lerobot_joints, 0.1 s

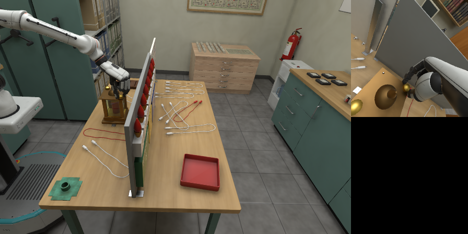R joints -2 20 90 -21 40 -3, 744 11 193, -2 -9 -100, 100 -2 -2, 0, tips 5 52 177, 40 81 179, 9 63 99, -14 58 89, -30 58 80. Torso joints 471. Base. Camera 993 -990 753, 5 82 -57, 100 -2 6
{"j1.pos": -1.6, "j2.pos": 19.5, "j3.pos": 90.4, "j4.pos": -20.6, "j5.pos": 40.1, "j6.pos": -3.1, "grip.pos": 0, "thumb_x.pos": 4.9, "thumb_y.pos": 51.9, "thumb_z.pos": 176.6, "index_x.pos": 39.8, "index_y.pos": 81.4, "index_z.pos": 178.6, "middle_x.pos": 9.4, "middle_y.pos": 63.5, "middle_z.pos": 99.4, "ring_x.pos": -13.9, "ring_y.pos": 58.0, "ring_z.pos": 88.8, "little_x.pos": -30.3, "little_y.pos": 57.8, "little_z.pos": 79.7, "t1.pos": 470.6, "forward.pos": 0.0, "left.pos": 0.0, "turn_left.pos": 0.0}

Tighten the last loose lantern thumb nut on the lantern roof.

{"j1.pos": -1.7, "j2.pos": 19.5, "j3.pos": 90.5, "j4.pos": -20.5, "j5.pos": 40.2, "j6.pos": -3.2, "grip.pos": 0, "thumb_x.pos": 13.7, "thumb_y.pos": 57.2, "thumb_z.pos": 176.7, "index_x.pos": 34.6, "index_y.pos": 71.9, "index_z.pos": 176.4, "middle_x.pos": 9.4, "middle_y.pos": 63.3, "middle_z.pos": 99.4, "ring_x.pos": -13.9, "ring_y.pos": 58.0, "ring_z.pos": 88.8, "little_x.pos": -29.9, "little_y.pos": 57.8, "little_z.pos": 79.8, "t1.pos": 470.6, "forward.pos": 0.0, "left.pos": 0.1, "turn_left.pos": 0.0}
